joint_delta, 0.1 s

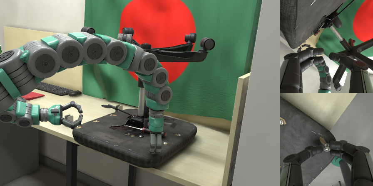R joints 25 19 5 12 -6 24 121, 654 -585 76, 0 0 -100, -89 -45 0, 14, tips 0 -16 130, 12 15 130, -12 15 131. L joints -9 17 -29 29 5 -30 -101, 681 -235 152, 58 -82 1, 58 42 70, 11, tips 0 15 130, 12 -13 131, -12 -14 131. Camera -406 -932 591, 90 36 -25, 39 -92 7

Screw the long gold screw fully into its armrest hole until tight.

R505499497501503500195502t500499500i500501500m500502500 L500500500500500500500499t500500500i500500500m500500500
